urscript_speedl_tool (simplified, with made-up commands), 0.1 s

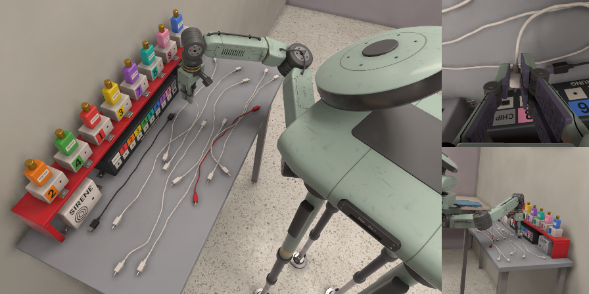R -119 822 854, -13 99 9, -58 0 -81, 13. Base. Camera 894, 0 80 60, 100 0 0

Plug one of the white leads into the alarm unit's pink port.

speedl(in_tool([-0.042, 0.017, 0.048, -0.09, 0.00, -0.51]), a=5)
rq_move(254)
set_base([0.000, 0.000, 0.00])
